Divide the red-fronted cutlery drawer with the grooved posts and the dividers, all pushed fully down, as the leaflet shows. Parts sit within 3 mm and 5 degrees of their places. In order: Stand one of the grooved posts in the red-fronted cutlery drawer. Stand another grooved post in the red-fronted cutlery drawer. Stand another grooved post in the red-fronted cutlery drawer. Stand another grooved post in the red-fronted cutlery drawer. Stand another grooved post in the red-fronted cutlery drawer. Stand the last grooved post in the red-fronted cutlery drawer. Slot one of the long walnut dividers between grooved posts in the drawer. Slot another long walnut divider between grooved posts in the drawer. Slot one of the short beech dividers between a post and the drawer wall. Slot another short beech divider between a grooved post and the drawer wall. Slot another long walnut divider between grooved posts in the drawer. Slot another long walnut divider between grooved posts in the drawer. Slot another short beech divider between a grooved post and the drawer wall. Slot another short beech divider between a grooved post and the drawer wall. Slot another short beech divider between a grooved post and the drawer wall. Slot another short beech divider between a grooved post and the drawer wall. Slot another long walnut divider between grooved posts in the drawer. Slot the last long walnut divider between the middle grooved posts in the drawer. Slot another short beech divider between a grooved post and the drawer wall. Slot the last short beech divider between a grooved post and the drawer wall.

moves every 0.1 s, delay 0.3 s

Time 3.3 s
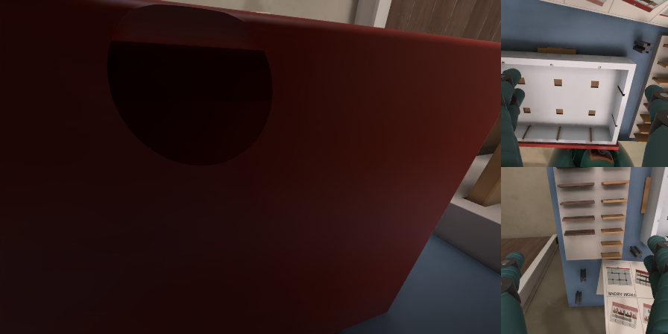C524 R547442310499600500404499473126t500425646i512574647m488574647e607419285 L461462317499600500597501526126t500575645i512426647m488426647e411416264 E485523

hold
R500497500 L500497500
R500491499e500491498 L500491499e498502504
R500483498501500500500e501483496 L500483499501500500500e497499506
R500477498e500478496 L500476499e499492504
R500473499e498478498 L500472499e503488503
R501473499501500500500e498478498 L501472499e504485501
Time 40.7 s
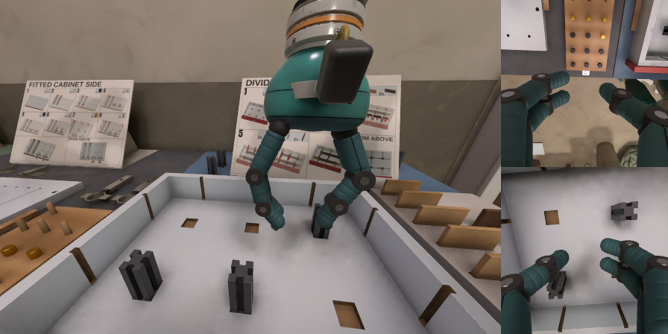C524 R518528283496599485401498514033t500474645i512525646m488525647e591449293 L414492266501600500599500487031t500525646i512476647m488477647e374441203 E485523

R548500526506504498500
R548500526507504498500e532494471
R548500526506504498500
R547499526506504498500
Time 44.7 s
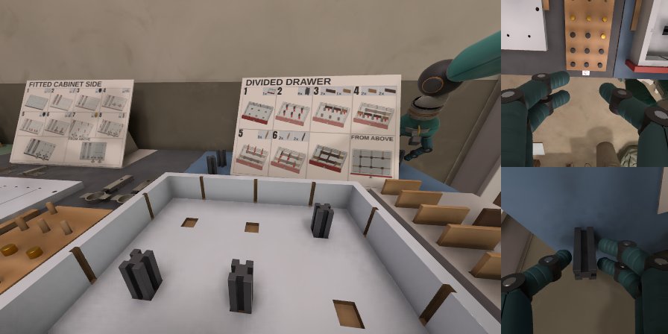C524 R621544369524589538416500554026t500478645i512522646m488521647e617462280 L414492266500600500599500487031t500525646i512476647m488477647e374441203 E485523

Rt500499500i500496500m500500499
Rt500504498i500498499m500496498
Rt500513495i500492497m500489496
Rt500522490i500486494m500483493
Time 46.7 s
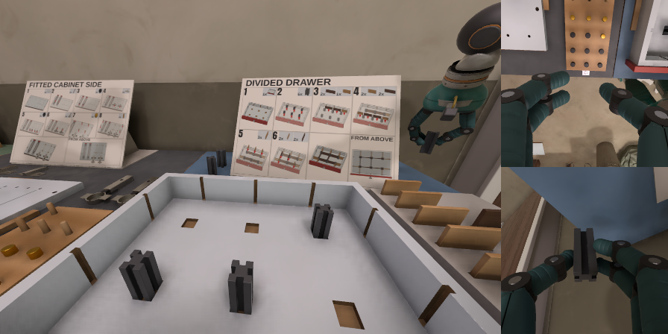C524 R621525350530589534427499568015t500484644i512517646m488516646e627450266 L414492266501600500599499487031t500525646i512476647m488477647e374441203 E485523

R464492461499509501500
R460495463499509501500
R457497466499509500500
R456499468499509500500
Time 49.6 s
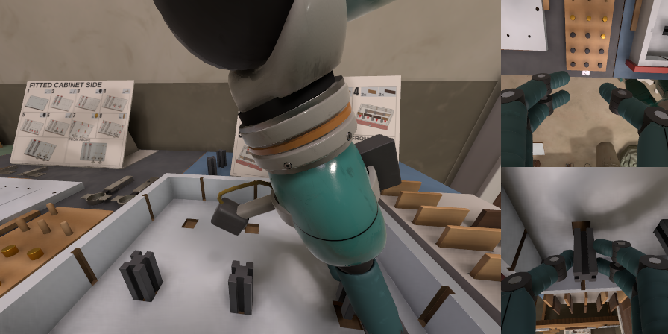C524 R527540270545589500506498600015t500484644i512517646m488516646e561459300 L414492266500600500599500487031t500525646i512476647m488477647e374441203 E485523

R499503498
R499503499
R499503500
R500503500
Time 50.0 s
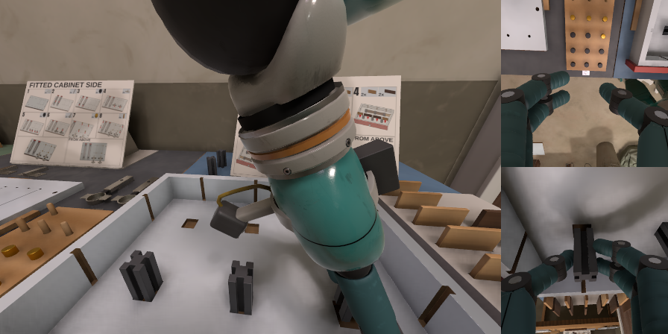C524 R526541269544590500506498600015t500484644i512517646m488516646e561460300 L414492266501600500599500487031t500525646i512476647m488477647e374441203 E485523

R500503500
R500503500
R500503500
R500503500
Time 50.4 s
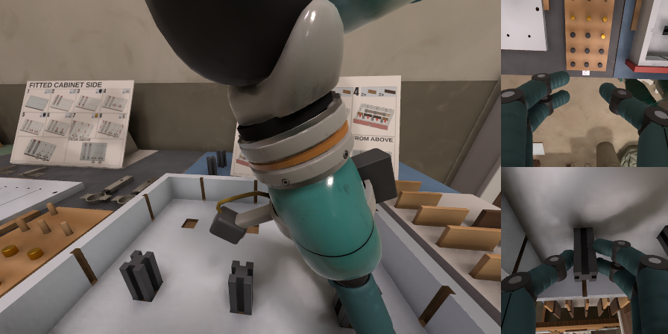C524 R526542269544590500506498600015t500484644i512517646m488516646e561461300 L414492266500600500599500487031t500525646i512476647m488477647e374441203 E485523

R500503500
R500502500
R500502500
hold
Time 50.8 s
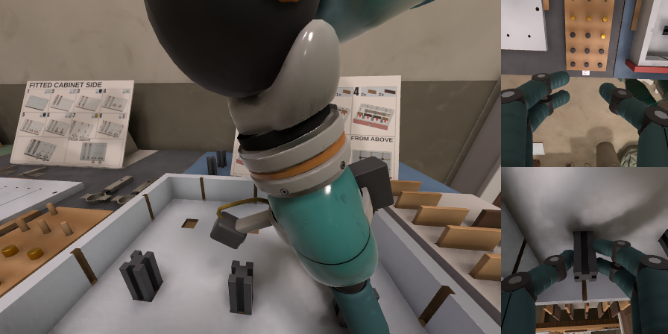C524 R526544269544590500506498600015t500484644i512517646m488516646e560462301 L414492266500600500599500487031t500525646i512476647m488477647e374441203 E485523

hold
Rt500515494i500487495m500486495
R500501500t500505498i500495498m500495498
Rt500499500i500501500m500501500
Rt500498500i500502500m500502500
Rt500497500i500503500m500503500
Rt500496500i500504500m500504500
Rt500495500i500504500m500505500
R500498499
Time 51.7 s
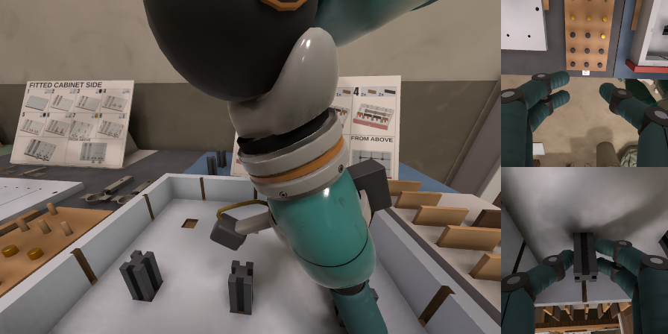C524 R526544269544590500506498600019t500482645i512519646m488518647e560462301 L414492266501600500599499487031t500525646i512476647m488477647e374441203 E485523

R500490499t500498501
R500479500t500499501
R501467501499500502500
R502458502499500503500
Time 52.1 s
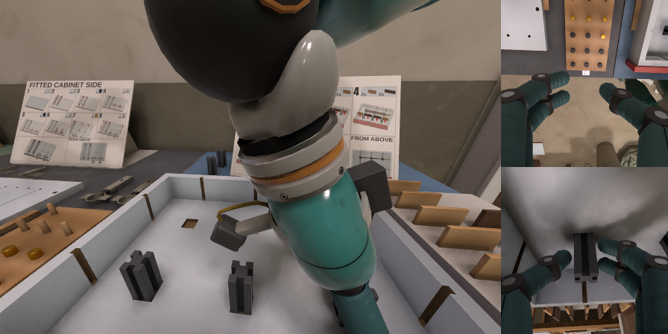C524 R526544269544590500506498600027t500477645i512522646m488522647e560462301 L414492266500600500599500487031t500525646i512476647m488477647e374441203 E485523

R507453507500500505500e528464492
R513452512500500506500
R519456518500500506500
R525461523500500507500
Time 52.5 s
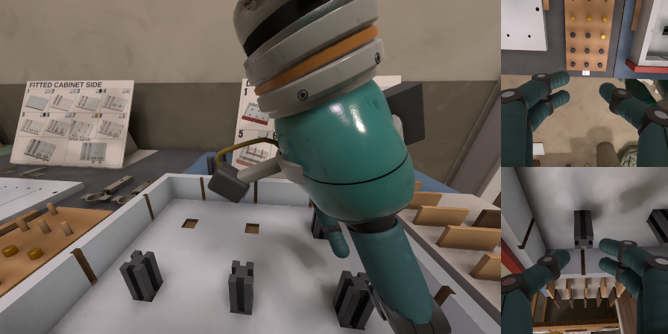C524 R526530269542591499505498600030t500476646i512523646m488523647e565453299 L414492266501600500599499487031t500525646i512476647m488477647e374441203 E485523

R530467527500500507500
R532471530500500506500
R533475533500500506500
R535479534500500506500
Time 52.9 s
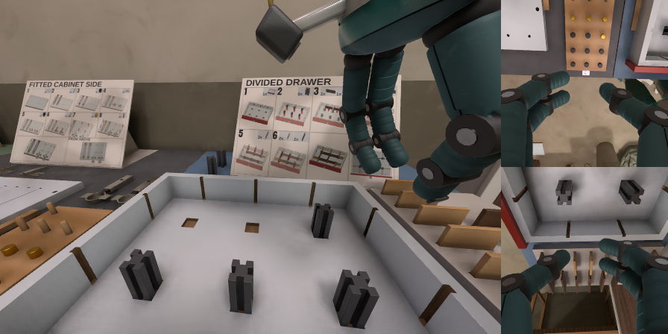C524 R533513275533594500505498600030t500476646i512523646m488523647e586440292 L414492266501600500599499487031t500525646i512476647m488477647e374441203 E485523

R536482534500500506500
R536485534500500506500
R536487534500500507500
R534488533501500507500
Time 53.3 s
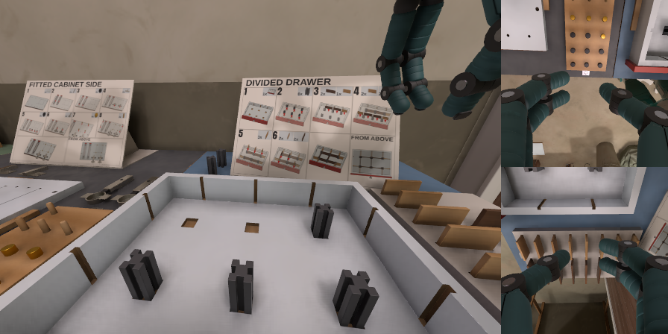C524 R549499291522598500506499600030t500476646i512523646m488523647e609439280 L414492266501600500599499487031t500525646i512476647m488477647e374441203 E485523

R530491528501500506500
R524494522500500506500
R517496516500499507500
R511497511501500506500
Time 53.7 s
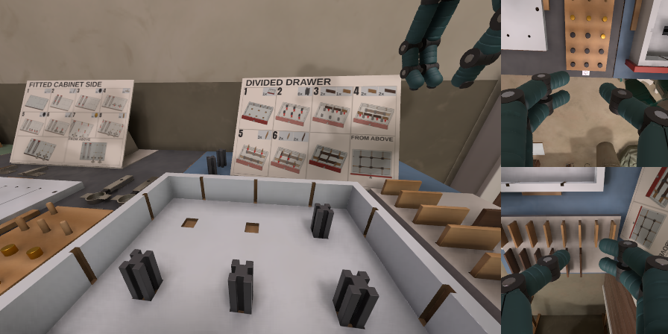C524 R564493305511599500506500600030t500476646i512523646m488523647e622441269 L414492266501600500599499487031t500525646i512476647m488477647e374441203 E485523

R506499505501500503500
hold
hold
hold
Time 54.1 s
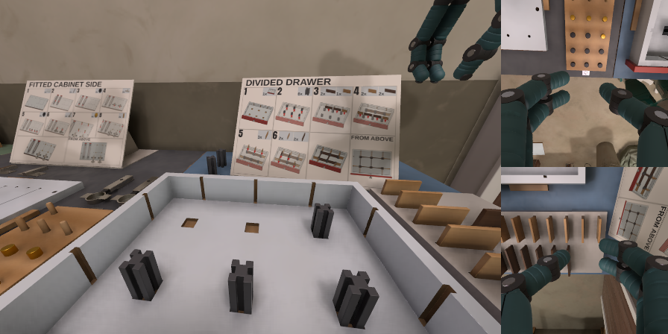C524 R572491313501600500506500600030t500476646i512523646m488523647e626442264 L414492266501600500599499487031t500525646i512476647m488477647e374441203 E485523

hold
B500500497
B500500489
R500500501 B500501478
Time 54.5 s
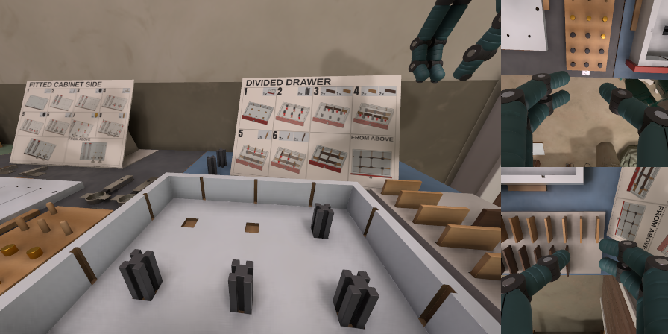C524 R573491313500600500505500600030t500476646i512523646m488523647e626442263 L414492266500600500599500487031t500525646i512476647m488477647e374441203 E485523

B500502466
B501503455
B501504446
R500500500 B501504438
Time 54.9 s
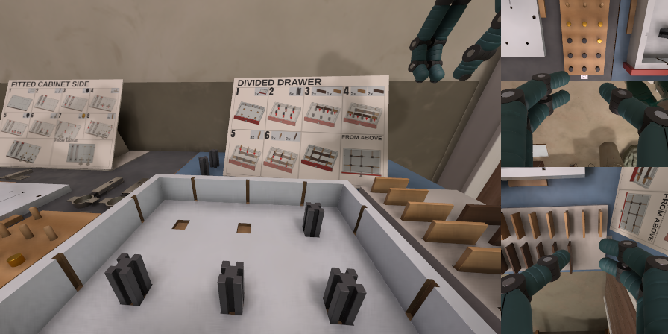C524 R573491313500600500505500600030t500476646i512523646m488523647e625442265 L414492266500600500599500487031t500525646i512476647m488477647e374441201 E485523

B501505432
B501505427
B501505424
B501505423
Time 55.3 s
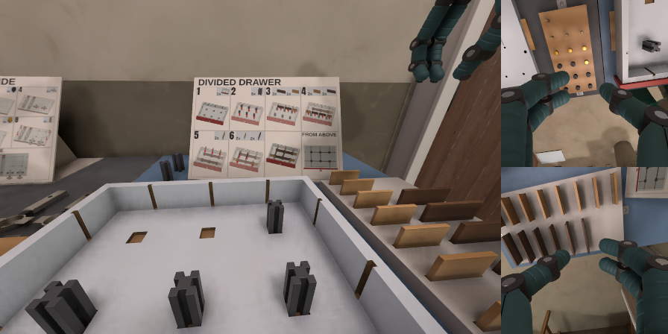C524 R573491313500600500505500600030t500476646i512523646m488523647e625442266 L414492266501600500599499487031t500525646i512476647m488477647e374441200 E485523

B501505424
B501504427
B501504432
B501504438
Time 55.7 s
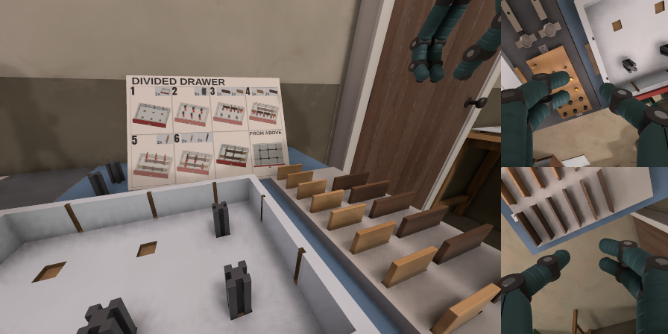C524 R573491313500600500505500600030t500476646i512523646m488523647e625442267 L414492266501600500599499487031t500525646i512476647m488477647e374441199 E485523

B501504446
B500503455
B500502465
B500501476
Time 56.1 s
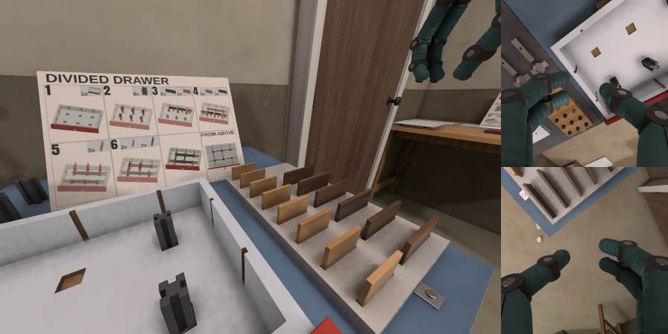C524 R573491313500600500505500600030t500476646i512523646m488523647e625442266 L414492266500600500599500487031t500525646i512476647m488477647e374441200 E485523

B500501488
hold
hold
hold
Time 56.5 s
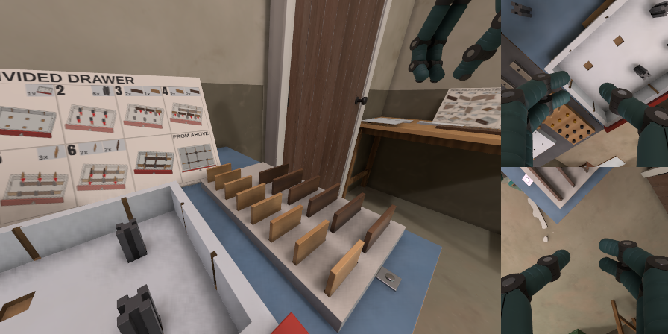C524 R573491313500600500505500600030t500476646i512523646m488523647e626442263 L414492266500600500599500487031t500525646i512476647m488477647e374441203 E485523

hold
hold
E509501
E533505
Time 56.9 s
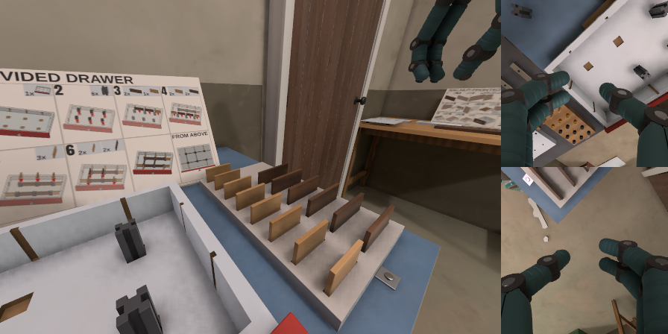C524 R573491313500600500505500600030t500476646i512523646m488523647e626442263 L414492266500600500599500487031t500525646i512476647m488477647e374441203 E485523

E567509
E599513
E620516
E627517
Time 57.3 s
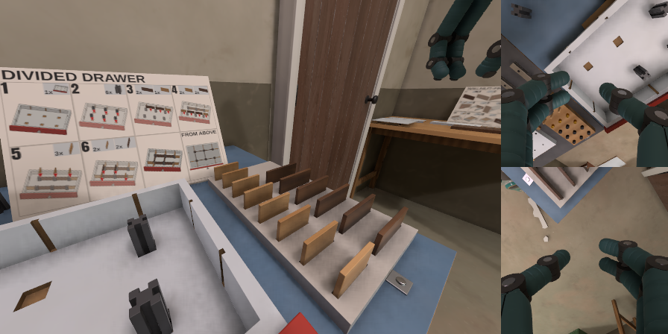C524 R577491310500600500510500600030t500476646i512523646m488523647e628442258 L416492270500600500599500483031t500525646i512476647m488477647e373441208 E487524

E618516
E594513
E559508
hold
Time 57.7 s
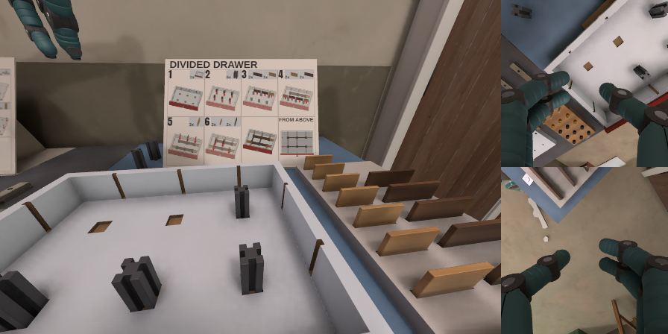C528 R611489259500600500559500580030t500476646i512523646m488523647e629440188 L453490307500600500576500435031t500525646i512476647m488477647e385439276 E518528

hold
hold
hold
hold
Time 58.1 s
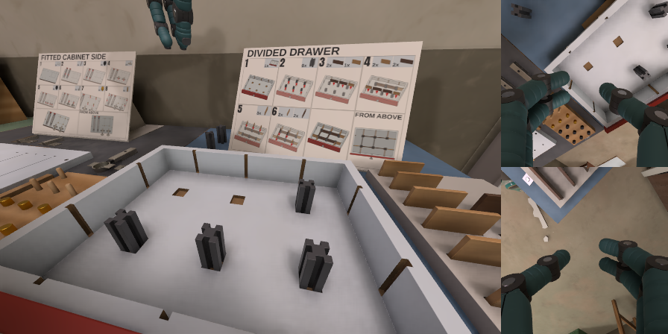C530 R617488229500600500578500562030t500476646i512523646m488523647e616439156 L477489317500600500556500417031t500525646i512476647m488477647e403438305 E533530

hold
L499505509500502500500t500502500i500499500m500498500
L498511519500504500500
L497518530500504500500t500501500m500499500
L496523538500504500500
L495527543501504500500
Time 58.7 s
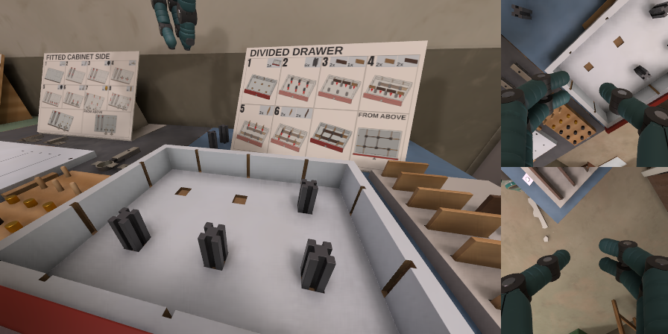C530 R618488229500600500579500562030t500476646i512523646m488523647e615439156 L477489318500600500555500416032t500525646i512476647m488476647e404438306 E534530

L495529544501504500500
L495531543501504500500
L496533542501505500500
L496535539501505500500
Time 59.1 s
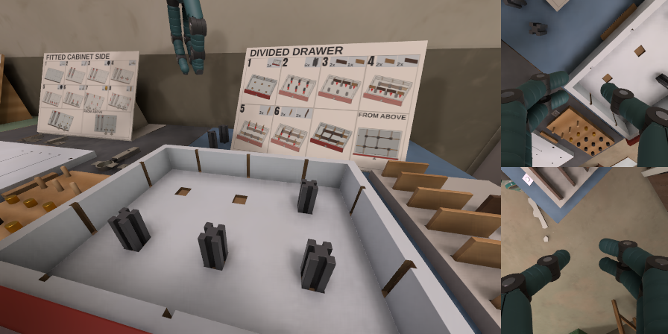C530 R618488229500600500579500562030t500476646i512523646m488523647e615439156 L476499334500600499549499413034t500526646i512475647m488475647e405442308 E534530

L496536534501504500500e514512509
L497534526501504500500e511512507
L499529517501504500500
L499523509501504500500
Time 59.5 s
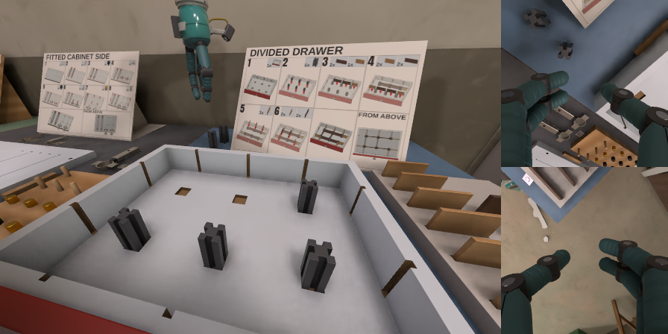C530 R618488229500600500579500562030t500476646i512523646m488523647e615439156 L474513352500600499543499410034t500526646i512475647m488475647e411449313 E534530

L500515504501504500500
L500508501
hold
hold
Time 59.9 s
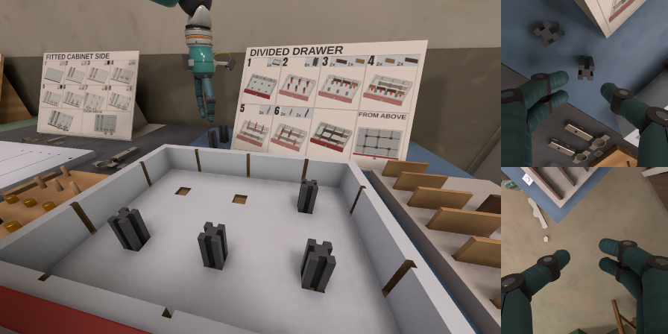C530 R618488229500600500579500562030t500476646i512523646m488523647e615439156 L473526360500600500538500407034t500526646i512475647m488475647e415454315 E534530

hold
L502505497500501500500
L503510495
L502514497500501500500
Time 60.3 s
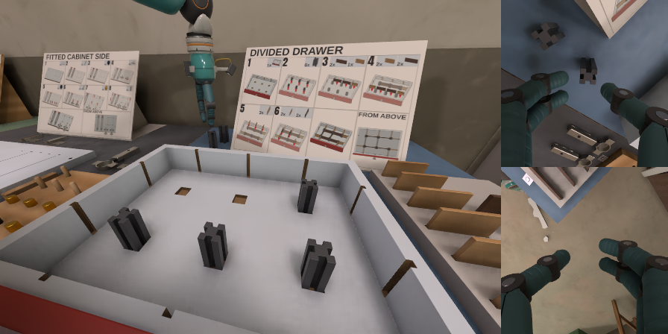C530 R618488229500600500579500562030t500476646i512523646m488523647e615439156 L473528361499600500536500407034t500526646i512475647m488475647e415455315 E534530

L500514500
L500514500
L500514500
L500515500
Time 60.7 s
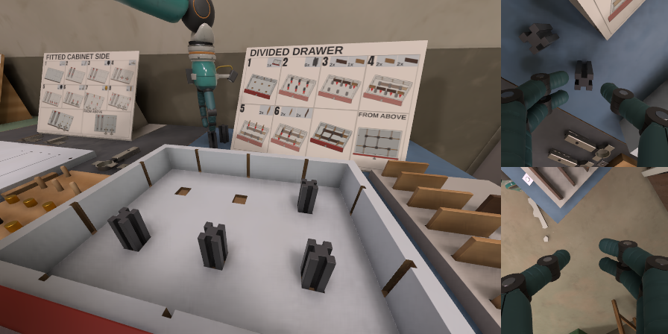C530 R618488229500600500579500562030t500476646i512523646m488523647e615439156 L473533359499600500534500406034t500526646i512475647m488475647e415457316 E534530

L500514500t500496500i500505500m500505500
L500511500t500495500i500506500
L500507500t500495500i500506500m500506500
Lt500495500i500506500m500506500
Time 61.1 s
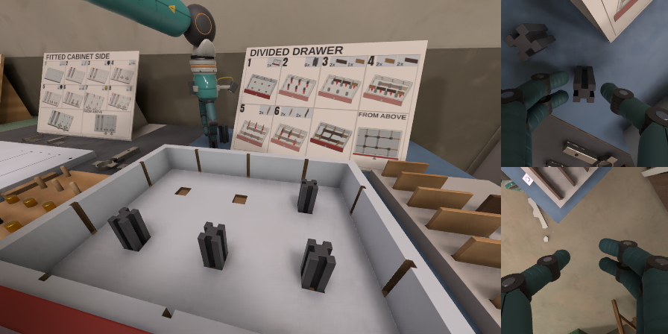C530 R618488229500600500579500562030t500476646i512523646m488523647e615439156 L473539359500600500534500406034t500526646i512475647m488475647e416459316 E534530

Lt500495500i500506500m500506500
L500500500t500495500i500506500m500506500
Lt500499499i500502499m500502499
Lt500490496i500508497m500507497
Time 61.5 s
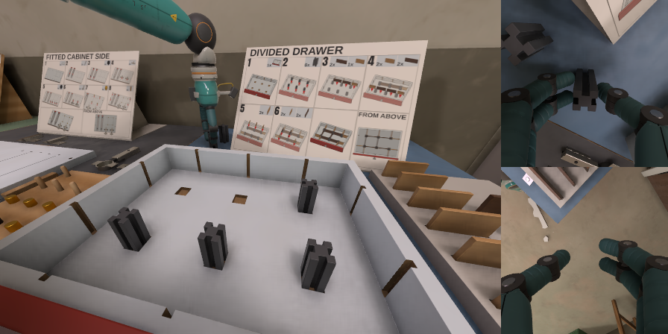C530 R618488229500600500579500562030t500476646i512523646m488523647e615439156 L473542359500600500534500406020t500520646i512482647m488482647e416461317 E534530

Lt500482492i500514494m500513494
L500499500t500476489i500518492m500518493
L500491499500502500500m500517493
L500481496500504500500i500518492m500518492
L500473488500506499500m500518493
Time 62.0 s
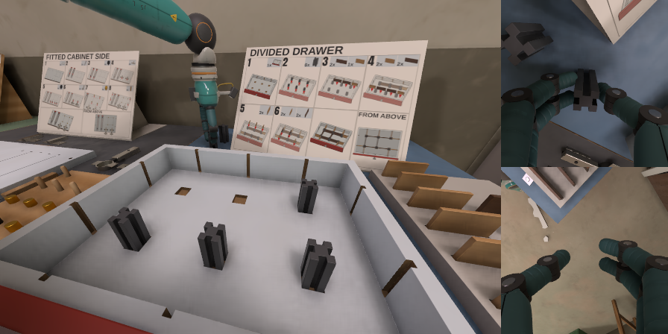C530 R618488229500600500579500562030t500476646i512523646m488523647e615439156 L473542359500600500534500406017t500518645i512485647m488484646e416461317 E534530

L499469478500507500500
L498471467500507500500
L498474460500508500500e481481488
L497479456500508500500
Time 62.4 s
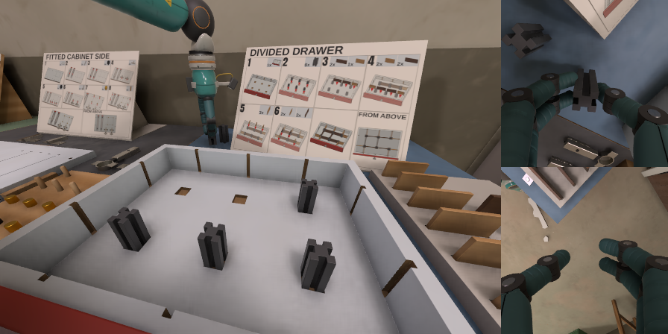C530 R618488229500600500579500562030t500476646i512523646m488523647e615439156 L473535357500600500529500404015t500517645i512485646m488484646e414458315 E534530

L497482454499508500500
L497486453499508500500
L498489453499508500500
L498497453499507500500
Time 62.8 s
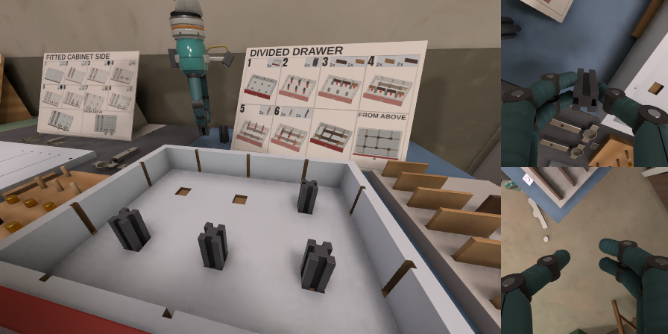C530 R618488229500600500579500562030t500476646i512523646m488523647e615439156 L472523340500600501518501402015t500517645i512485646m488484646e405450310 E534530

L498505456499507500500
L498516464499508500500
L499525472499508501500
L499528482499508501500
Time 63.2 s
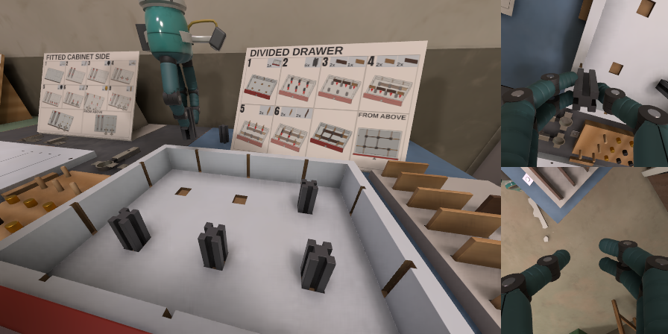C530 R618488229500600500579500562030t500476646i512523646m488523647e615439156 L471519319500600501506501400015t500517645i512485646m488484646e399447305 E534530

L500527491500508500500e505507505
L500521497500508499500
L500514499500507500500
L499508499500504500500
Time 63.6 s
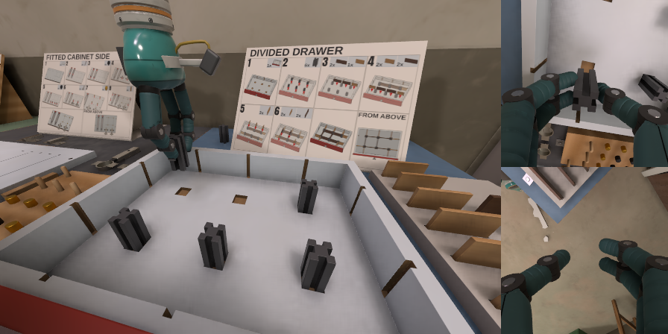C530 R618488229500600500579500562030t500476646i512523646m488523647e615439156 L471528307500600500494500400015t500517645i512485646m488484646e399450306 E534530

L500502500
hold
hold
L500501500
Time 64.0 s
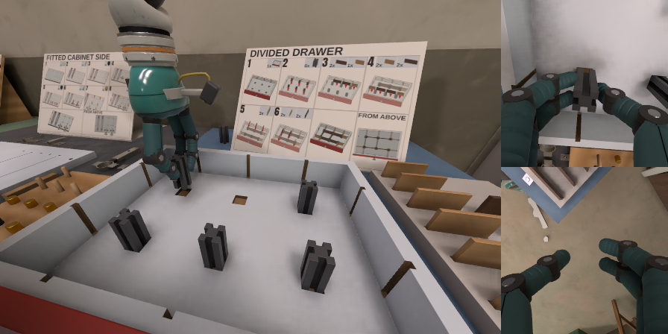C530 R618488229500600500579500562030t500476646i512523646m488523647e615439156 L471535306500600500484500401015t500517645i512485646m488484646e400452307 E534530

L499503501
L498504501
L498504501501500500500
L499505501
L499505500501500501500
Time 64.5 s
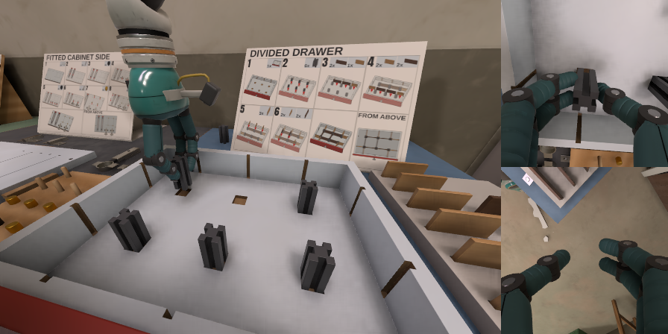C530 R618488229500600500579500562030t500476646i512523646m488523647e615439156 L470536306500600500484500401015t500517645i512485646m488484646e400452307 E534530

L499504500
L499503500
L500503500
L500503500
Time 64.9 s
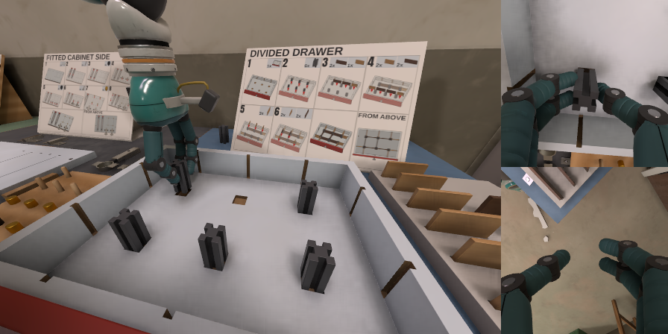C530 R618488229500600500579500562030t500476646i512523646m488523647e615439156 L470538306500600501484501401015t500517645i512485646m488484646e400453308 E534530

L500503500
L500503500
L500503500
L500503500
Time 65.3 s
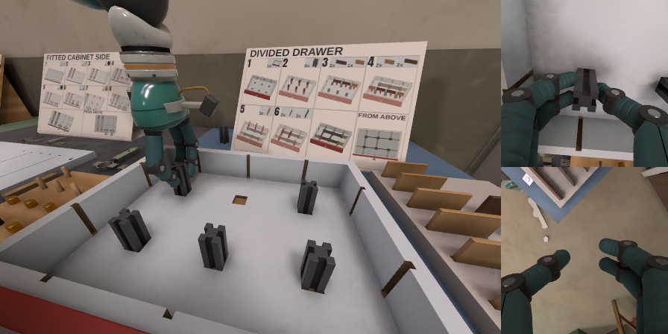C530 R618488229500600500579500562030t500476646i512523646m488523647e615439156 L469539306499600502484501401015t500517645i512485646m488484646e400454308 E534530

L500503500
L500502500
L500501500
hold
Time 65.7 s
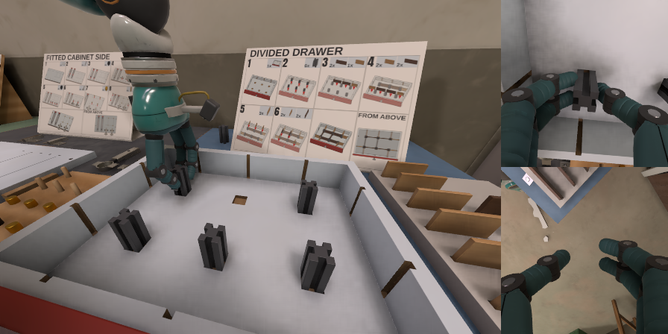C530 R618488229500600500579500562030t500476646i512523646m488523647e615439156 L469541306499600502484501401015t500517645i512485646m488484646e400454308 E534530

hold
Lt500489496i500509497m500509497
L500500500t500501500i500501500m500501500
Lt500501500i500499500m500499500
Lt500502500i500497500m500497500
Lt500503500i500496500m500496500
Lt500505500i500493500m500494500
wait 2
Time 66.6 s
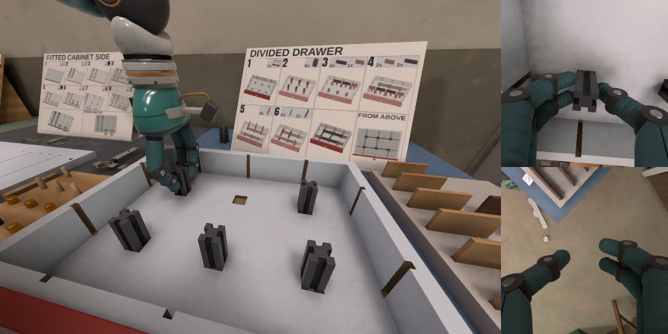C530 R618488229500600500579500562030t500476646i512523646m488523647e615439156 L469541306500600502484501401020t500520645i512483647m488482647e400454308 E534530

L500490500
L500480500
L500476501500495500500
L500476502500489500500
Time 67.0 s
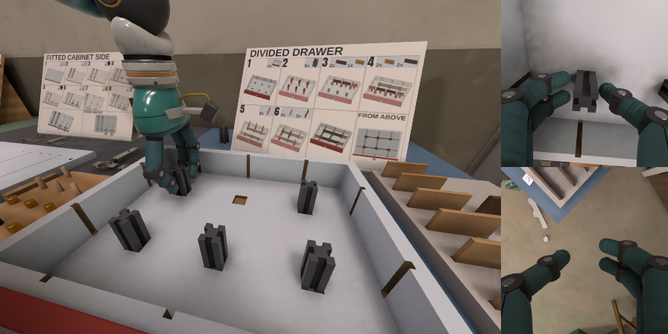C530 R618488229500600500579500562030t500476646i512523646m488523647e615439156 L469541306500600502484501401030t500524645i512477647m488477647e400454308 E534530

L500479506500485500500
L499483510500483500500t500502500i500499500m500498500
L499486514500482500500
L499489516499482500500i500499500
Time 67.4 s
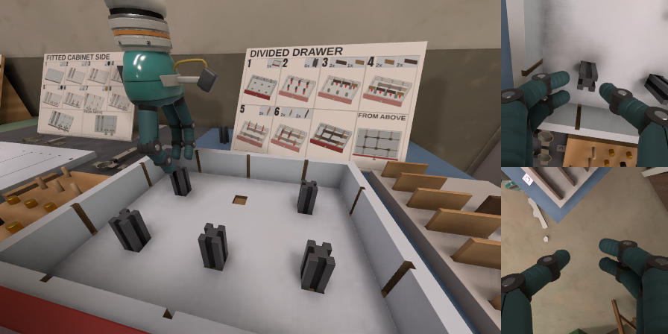C530 R618488229500600500579500562030t500476646i512523646m488523647e615439156 L469530307500600502495502400031t500525645i512476647m488477647e398450306 E534530

L499491517499482500500
L499493518500482500500
L499494519500482500500
L499495519500482500500
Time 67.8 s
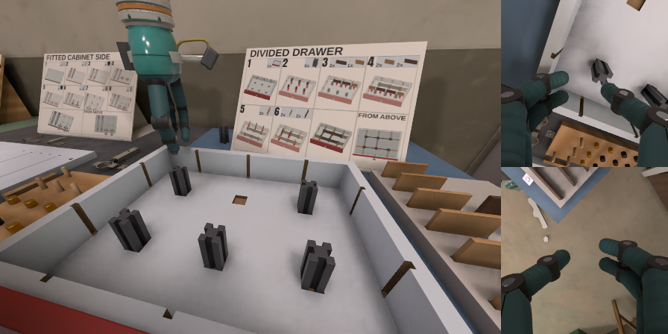C530 R618488229500600500579500562030t500476646i512523646m488523647e615439156 L469525313499600501522501402034t500526645i512476647m488475647e397448305 E534530

L499497520500482500500e502496501
L499498520500482500500
L499498519501482500500
L499498519501483500500
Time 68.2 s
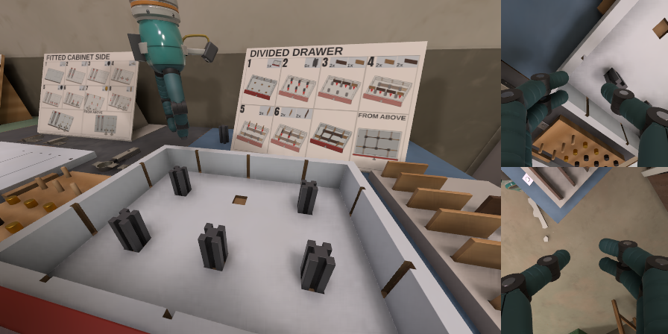C530 R618488229500600500579500562030t500476646i512523646m488523647e615439156 L468522322499600501548501412034t500526645i512475647m488475647e398448305 E534530

L498499520500483500500
L498499520500482500500
L499500520500482500500
L499500519500482500500
